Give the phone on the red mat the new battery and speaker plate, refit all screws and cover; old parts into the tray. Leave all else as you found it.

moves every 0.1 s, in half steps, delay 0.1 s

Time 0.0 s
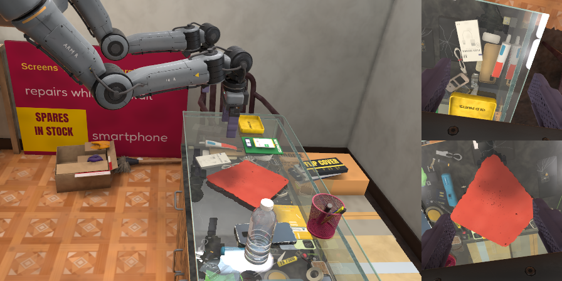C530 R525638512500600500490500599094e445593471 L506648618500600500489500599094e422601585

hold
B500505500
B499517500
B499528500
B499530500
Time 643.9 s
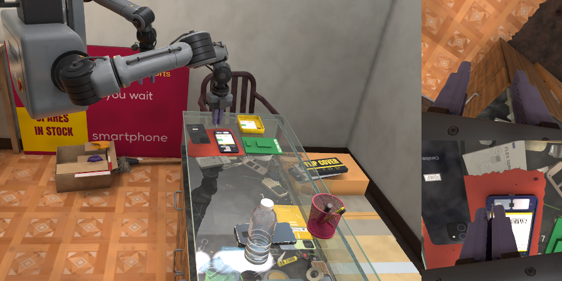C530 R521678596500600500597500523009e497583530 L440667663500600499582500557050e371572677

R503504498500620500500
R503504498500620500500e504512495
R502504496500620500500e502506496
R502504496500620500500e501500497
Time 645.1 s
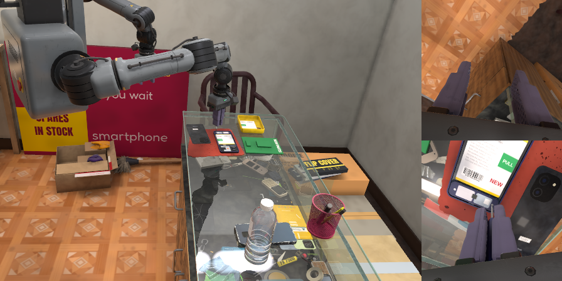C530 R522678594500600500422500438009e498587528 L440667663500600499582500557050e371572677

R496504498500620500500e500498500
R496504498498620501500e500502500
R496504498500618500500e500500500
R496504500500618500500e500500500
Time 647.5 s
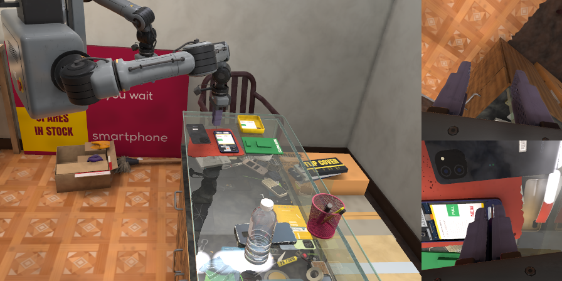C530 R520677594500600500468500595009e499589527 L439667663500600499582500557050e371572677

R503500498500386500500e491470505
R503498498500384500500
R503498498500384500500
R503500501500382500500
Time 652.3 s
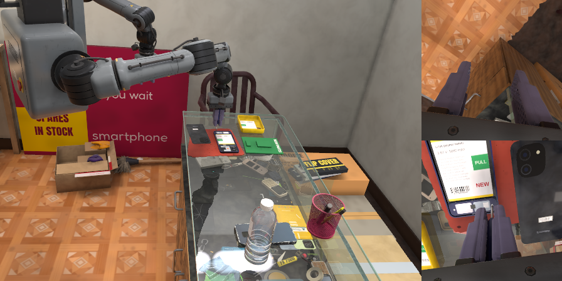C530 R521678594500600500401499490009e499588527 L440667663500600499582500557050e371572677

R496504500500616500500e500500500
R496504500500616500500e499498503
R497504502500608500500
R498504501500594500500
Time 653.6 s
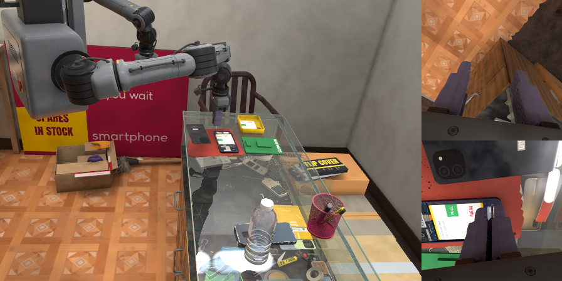C530 R521678595500600500471500596009e499590527 L440667663500600499582500557050e371572677

R501478493498486501500e493460495
R509476474500452500500e500462475
R515484450500416500500e507468455
R517490440500398500500e506466446
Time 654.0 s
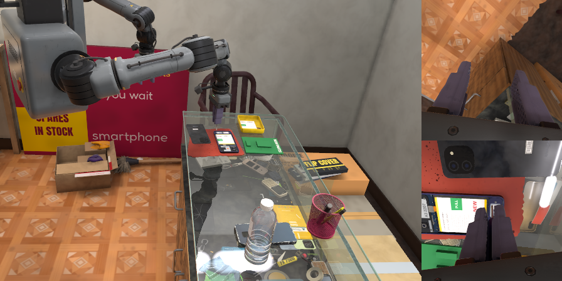C530 R521674592500600500455500589009e499584525 L439667663500600500582500557050e371572677

R517490437500392500500e505470444
R519490436498388501500
R518490435498386501500
R518490435500386500500
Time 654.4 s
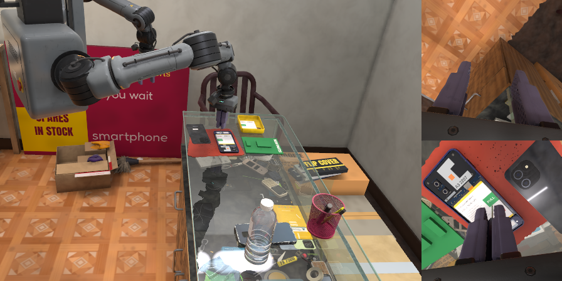C530 R525672578500600500404500528009e500578513 L440667663500600499582500557050e371572677

R519490432500386500500e492466449
R520490434498386501500e489464451
R518488435500386500500e489468456
R518490435500384500500e487470457
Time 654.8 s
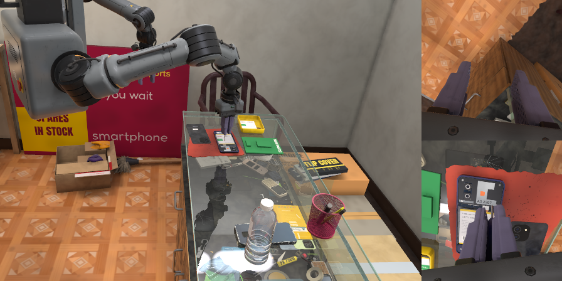C530 R529670563500600500417500444009e498571502 L440667663500600499582500557050e371572677

R518490435498386501500
R515492441498398501500e495496455
R515492453500414500500e504518450
R508496470500448500500e504516466
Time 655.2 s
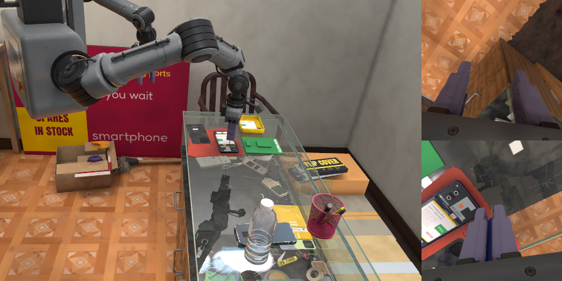C530 R533668549500600500487500401009e496567492 L440667663500600499582500557050e371572677

R503498489500482500500e502508487
hold
hold
hold
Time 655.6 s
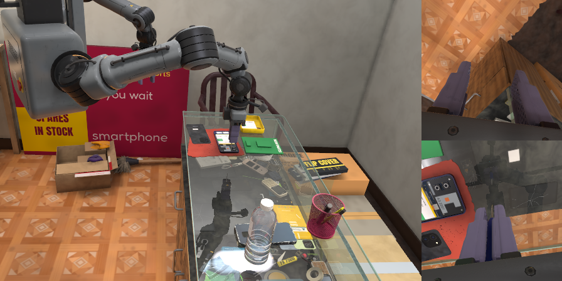C530 R534667545500600500510500401009e497569487 L440667663500600499582500557050e371572677

R499500503 B500500499
R499500507500498500500 B500500498
R500500509 B500500496
R501500513500498500500 B500500494
R500500516500496500500 B500501492
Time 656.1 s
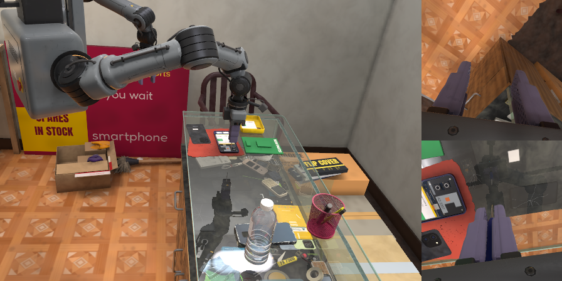C530 R534667546500600500511500401009e497569487 L440667663500600499583500556050e372572677

R498500522500496500500 B501501490
R498500524500496500500 B501500489
R501500527500494500500 B500500488
R501500530500494500500 B500501486
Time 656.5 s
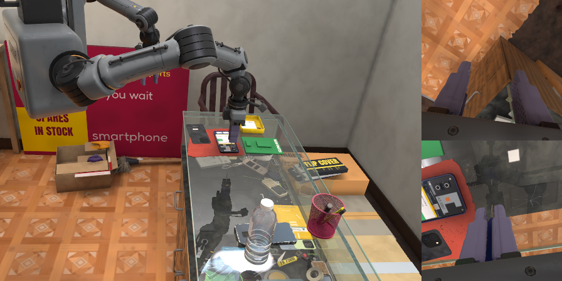C530 R534667546500600500511500401009e496569488 L444667661500600500584500554050e376572677

R498500533500494500500 B500501484
R498500538500492500500 B501501483
R499498539500492500500 B501501482
R499500539500492500500 B501501481
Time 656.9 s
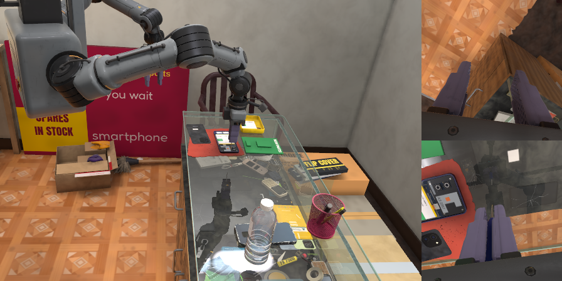C530 R534667546500600499511499401009e494569490 L449667658500600499587500549050e382572677

R499500542500492500500 B500501480
R498500545502492499500 B500501479
R499500547502492499500 B501501478
R499500547500490500500 B501501477
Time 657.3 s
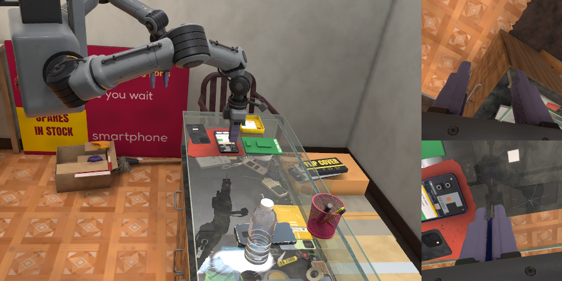C530 R534667546500600500511500401009e491570491 L456667654500600499590500544050e390572677

R498500549500490500500e499498547 B501501477
R496500550500492500500 B501501477
R498500549500492500500 B501501477
R498500549500490500500 B501501476
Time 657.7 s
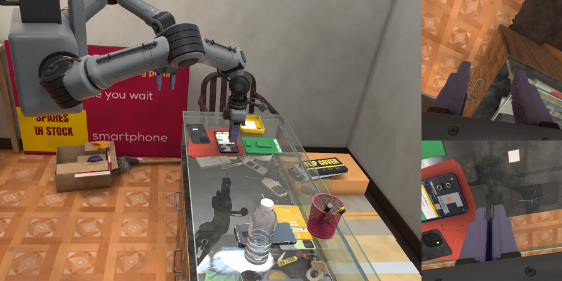C530 R534667547500600500511500401009e487570493 L464667649500600499593500537050e400572677

R498500549500490500500 B500501476
R498500549500490500500 B500501476
R498500549500490500500 B501501477
R500500548500490500500 B501501477
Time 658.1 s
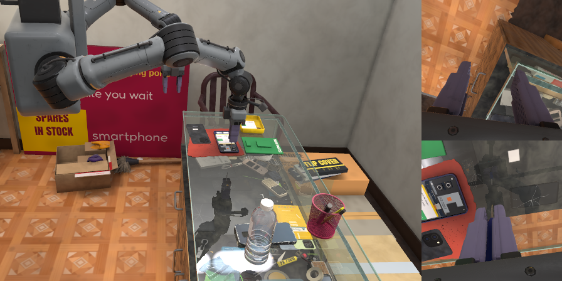C530 R534667546500600500511500401009e484571496 L471667642500600499595500530050e410572675

R499498547500492500500 B501501478
R497500543500492500500 B501501479
R497500543500492500500 B501501480
R499500542500492500500 B500501480
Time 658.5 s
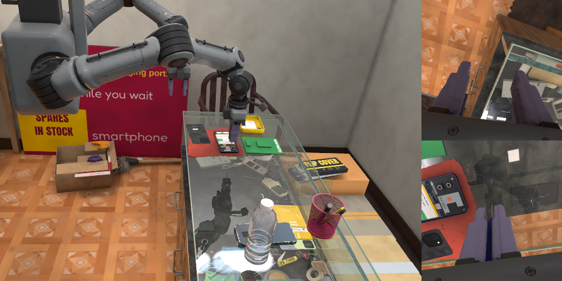C530 R534667547500600499511500401009e481573498 L478667636500600499597500524050e419572673

R499500539500492500500 B500501481
R499500535502492499500 B500501483
R501500534502494499500 B500501484
R502500531500494500500 B500501485
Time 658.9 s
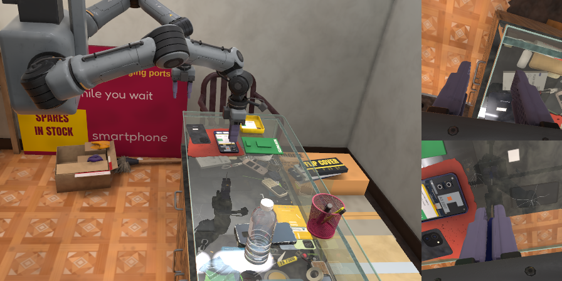C530 R534667547500600500511500401009e477574500 L482667631500600499598500519050e426572671

R500500528500494500500 B500500487
R498500524500496500500 B500500488
R499500519500496500500 B500500490
R501500518 B500501492
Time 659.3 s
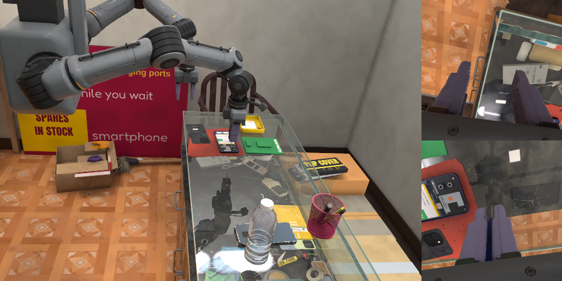C530 R534667547500600500511500401009e475575502 L486667626500600499599500514050e431572669

R502500515500498500500 B500501493
R500500512 B500500495
R498500505500498500500 B500500497
hold
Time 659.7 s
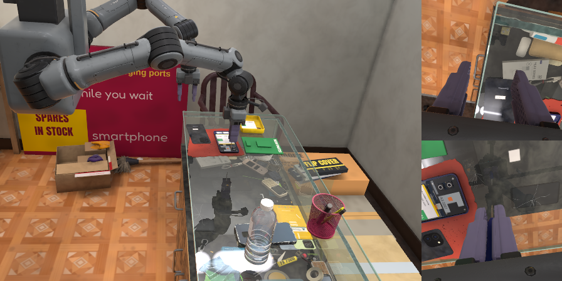C530 R534667547500600500511500401009e474576504 L488667624500600499599500512050e434572668

R501500502
hold
hold
L507510489500500500538
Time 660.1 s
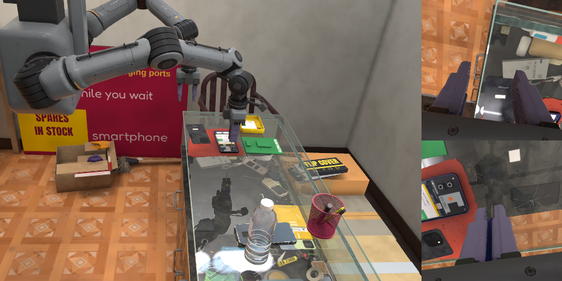C530 R534667547500600500511500401009e473576504 L488667624500600499599500512050e434572668

L514522476
L522534462
L531544453
L533548449
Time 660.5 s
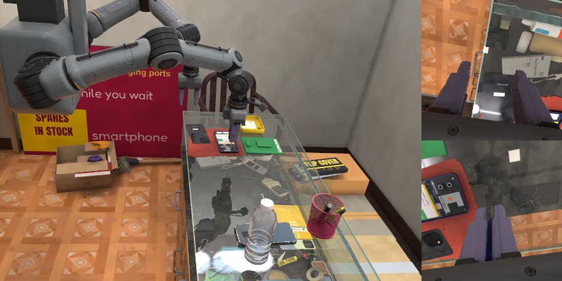C530 R534667547500600500511500401009e473576504 L491671619500600499599500512056e439574664

L531546450
L524536461
L517524472
L508512486
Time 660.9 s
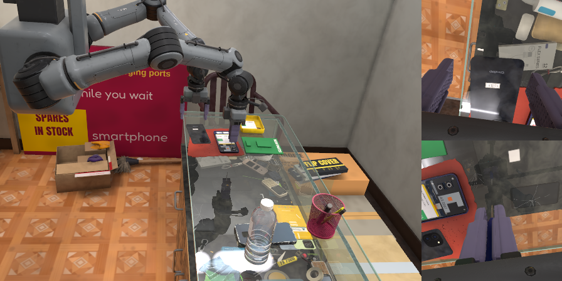C530 R534667547500600500511500401009e473576504 L498681609500600499599500512088e449580655

hold
hold
hold
hold
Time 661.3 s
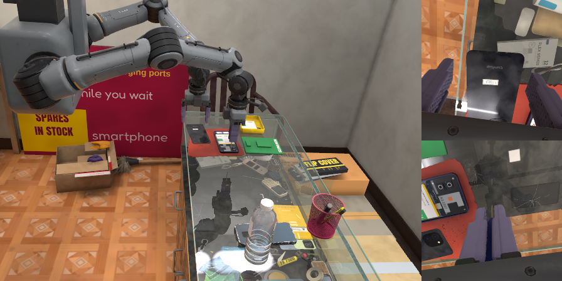C530 R534667547500600500511500401009e473576504 L499683607500600499599500512088e450581653

L504514502500492500497
L505526504502482499500e508512493
L502526503500484500500
L503518501500492500500
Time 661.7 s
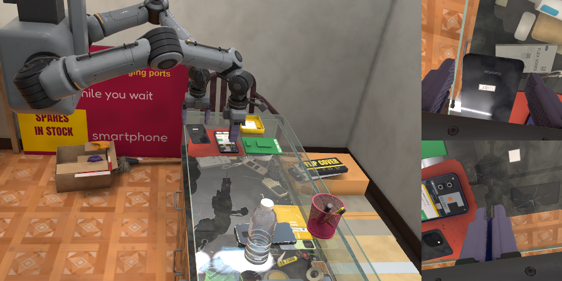C530 R534667547500600500511500401009e473577504 L499686608500600500598500520085e451582653

L501514502
L500510500
L500506500
hold
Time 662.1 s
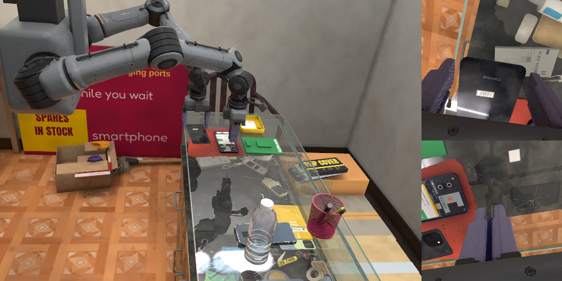C530 R534667547500600500511500401009e473576504 L499689608500600500598500522085e452584652

hold
L500500500500500500497
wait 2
L500500500500500500497
hold
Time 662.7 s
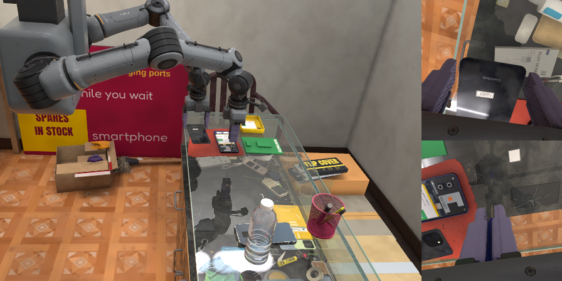C530 R534667547500600500511500401009e473576504 L500689608500600500598500522082e452585652

L500500500500500500497
hold
L500500500500500500497
hold
L500500500500500500497
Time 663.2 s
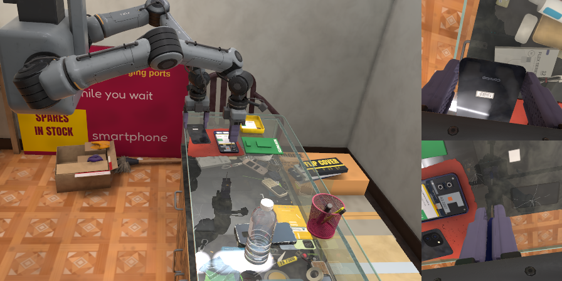C530 R534667547500600500511500401009e473576504 L500689608500600500598500522075e452585652

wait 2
L502486499
L504476500
L513476502
L518482504
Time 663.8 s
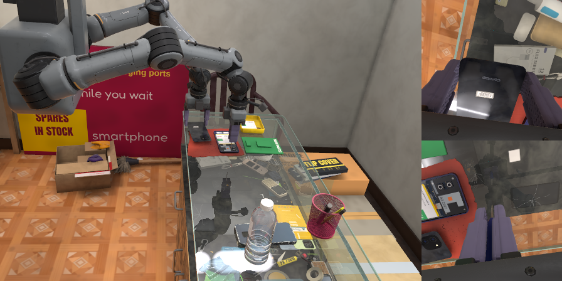C530 R534667547500600500511500401009e473576504 L500686608500600500598500522075e451583652

L512490500
L504498500
hold
L500500500
L503500498
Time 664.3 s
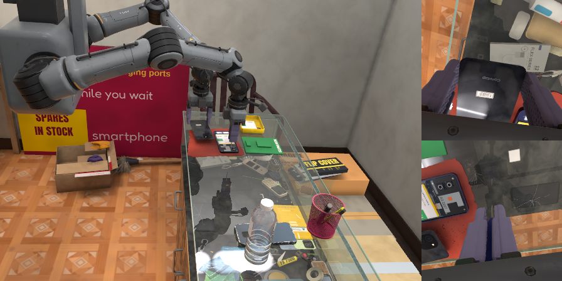C530 R534667547500600500511500401009e473576504 L502684608500600500598500522075e452582651

L519500489
L538498481500502500500
L551498473500504500500
L560498468500504500500
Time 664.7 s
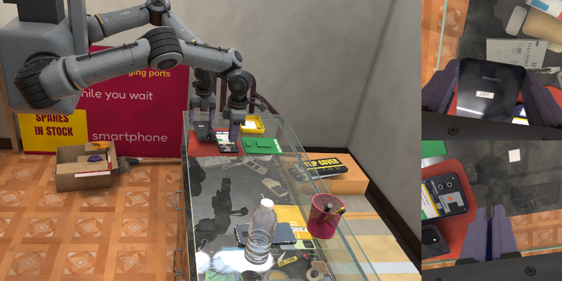C530 R534667547500600500511500401009e473576504 L507684606500600500598500521075e454583648

L564498466500504500500e530506430
L565498468500504500500
L561498470499504498500
L553502472499504498500
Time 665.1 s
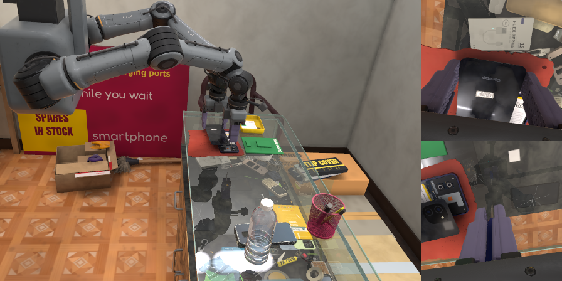C530 R534667547500600500511500401009e473576504 L519684600500600500598500518075e460585632

L536510482
L516518491502502499500
L504512500
hold
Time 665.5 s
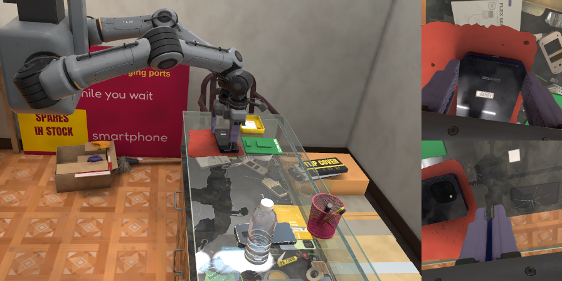C530 R534667547500600500511500401009e473576504 L529686594500600500599500516075e464590622

hold
hold
L499504498
L500506500
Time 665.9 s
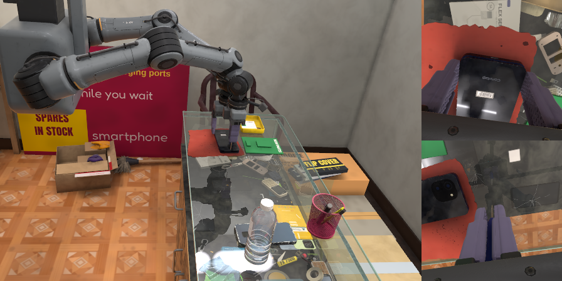C530 R534667547500600500511500401009e473576504 L529686594500600500599500516075e464590622

L500504500
hold
hold
L500500500500500500511
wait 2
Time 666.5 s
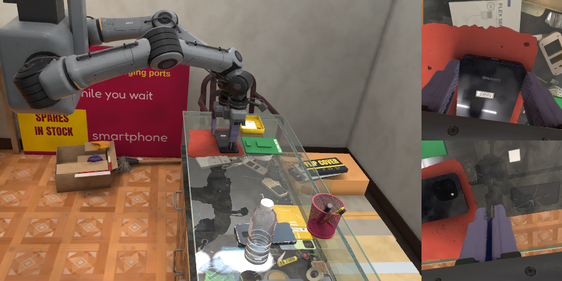C530 R534667547500600500511500401009e473576504 L529687594500600500599500516075e464590622

hold
hold
hold
L500496500
L500490500
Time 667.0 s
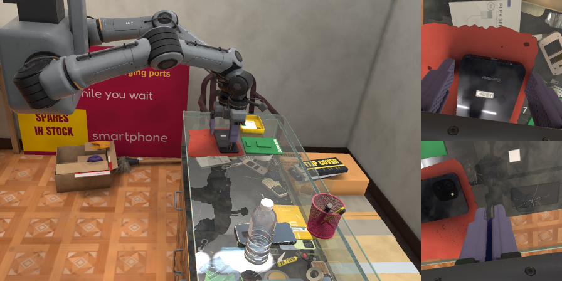C530 R534667547500600500511500401009e473576504 L529687594500600500599500516086e464590622

L501488493
L503494480
L504500470
L506502467500498500500
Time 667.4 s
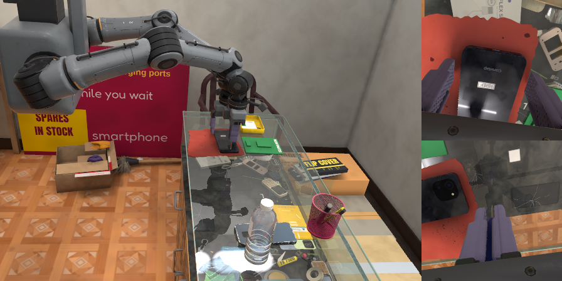C530 R534667547500600500511500401009e473576504 L529685591500600500599500516086e464590621

L506500467
L506500467
L506500467
L504500470
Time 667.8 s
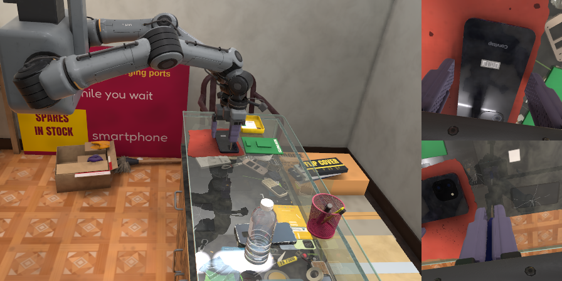C530 R534667547500600500511500401009e473576504 L530685584500600500599500517086e465591614

L504500479
L501500490
hold
hold
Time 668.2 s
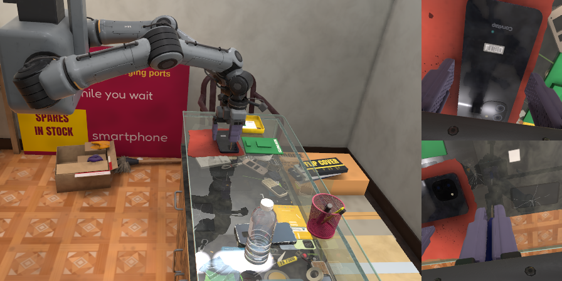C530 R534667547500600500511500401009e473576504 L531685580500600500599500516086e465593609

L500500500498500501460
L500500500498500501460
L501500502500500500460
hold
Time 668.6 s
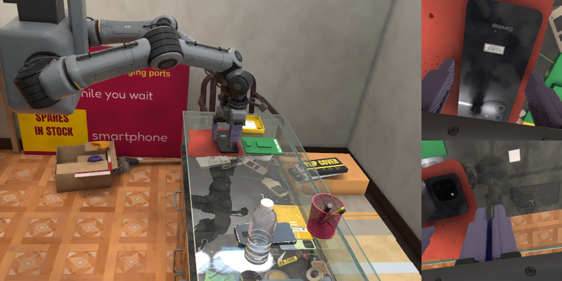C530 R534667547500600500511500401009e473576504 L531685580500600500599500517086e465593609

L500500500
L500500500500500500460
L500500500500500500467
hold
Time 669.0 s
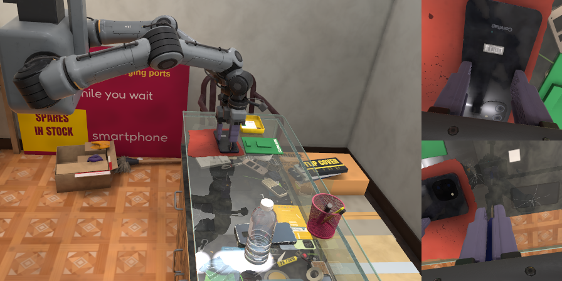C530 R534667547500600500511500401009e473576504 L531685580500600500599500516046e465593609

hold
hold
L500504500
L500508500
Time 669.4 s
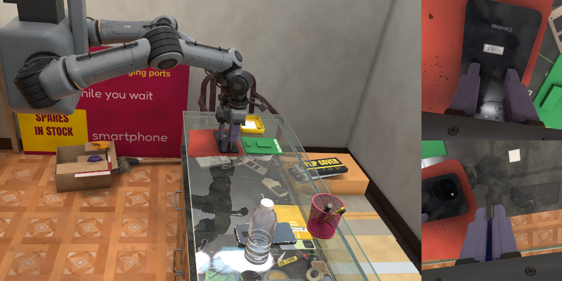C530 R534667547500600500511500401009e473576504 L531685580500600500599500516031e465593609

L500510500
L500510500
L500510500
L500514500
L500516500
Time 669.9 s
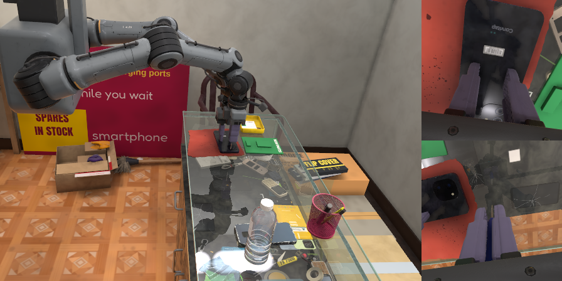C530 R534667547500600500511500401009e473576504 L531687580500600500599500517031e465594609

hold
hold
hold
R497478499 L500498500
R488458495e496482484 L500482504
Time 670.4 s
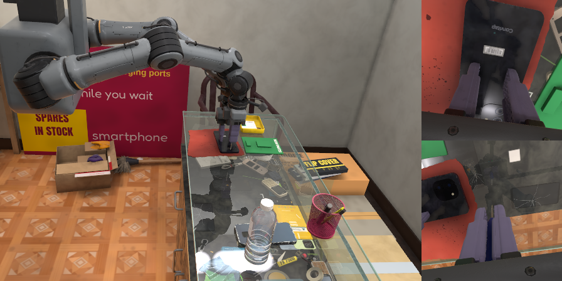C530 R534667547500600500511500401009e474576504 L531687580500600500599500517031e465594609

R459458484 L498466524
R425470473 L495458544500500500510
R409480469 L488456548497504499500
R408490467 L480458539492516498500
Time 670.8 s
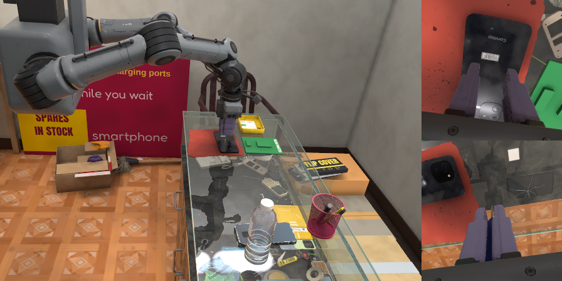C530 R525659544500600500511500401009e472569493 L531681586500600500599500516031e464589615

R426494475 L481470515481542495500
R446496482 L485484490468568488500
R472498491 L484490477462580482500
L482490469461582476500e473496575
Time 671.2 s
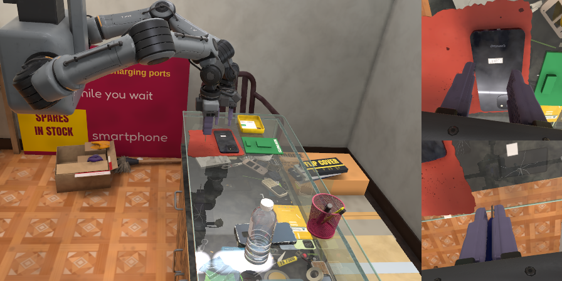C530 R509657538500600500511500401009e470565478 L527674589503599485599495486041e460583632

R500502500 L481490462462580469500
L479492459463576463500
L478492457465574458500
L479492459464572452500
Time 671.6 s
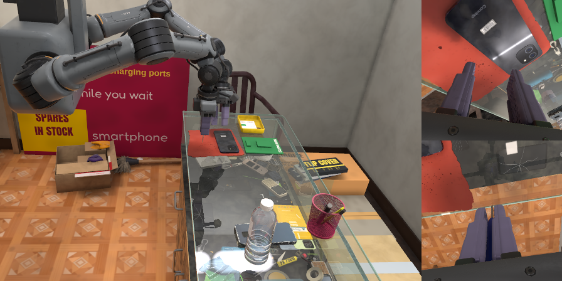C530 R508658538500600500511500401009e470565477 L522672581506589455569464438041e454583648

L479490459464568445500
L477490460467562441500e478528542
L478490462466558436500e482528533
L478490462466554432500
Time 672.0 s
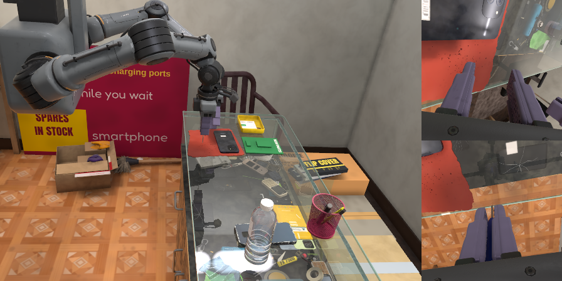C530 R508658538500600500511500401009e470565477 L518669572509571430510430430041e449589658

L478490462466548427500
L478488462467542425500
L479488463467536422500
L480488465468530419500
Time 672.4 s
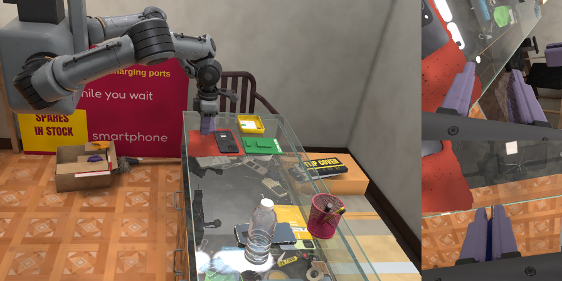C530 R508658538500600500511500401009e469565477 L513667564511545411446428457041e446598664

L479488466469524417500
L479488466471518416500e507550492
L481488470472512422500e511548482
L483490475475506431500
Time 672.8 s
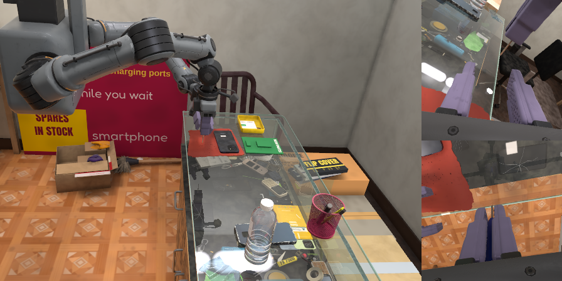C530 R508658538500600500511500401009e469565478 L508664556512516402406470484041e447609664

L488496484484502459500
hold
hold
hold
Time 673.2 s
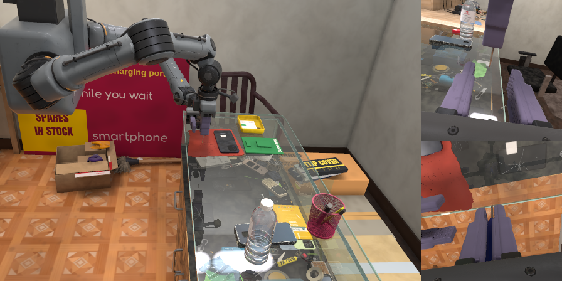C530 R508658538500600500511500401009e469565477 L505662553512500401401500488041e448616661

hold
hold
hold
Re502492503 Le501496497
R500502500e504488502 Le502494495
